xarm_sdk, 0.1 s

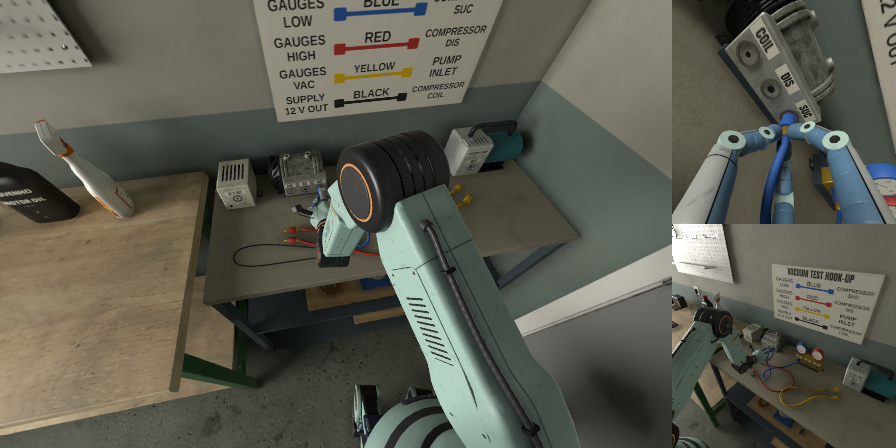R 584 289 51, 94 20 -27, 31 -82 48, 7, tips 0 -11 146, 11 7 146, -9 5 146. Base. Camera 43 214 668, 58 3 -82, 6 -100 0
arm.set_servo_cartesian([583.6, 289.1, 51.2, 119.4, -56.9, 76.6])
arm.set_gripper_position(42)
arm.move_thumb(0.0, -10.9, 145.7)
arm.move_index(11.0, 7.0, 145.6)
arm.move_middle(-9.2, 5.4, 145.6)
base.move(0.0, 0.0, 0.0)

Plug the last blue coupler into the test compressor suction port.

arm.set_servo_cartesian([593.4, 291.7, 51.2, 119.5, -57.0, 76.4])
arm.set_gripper_position(0)
arm.move_thumb(0.0, 2.4, 138.3)
arm.move_index(-6.6, -3.9, 134.9)
arm.move_middle(8.3, -4.3, 134.0)
base.move(0.1, 0.0, 0.0)
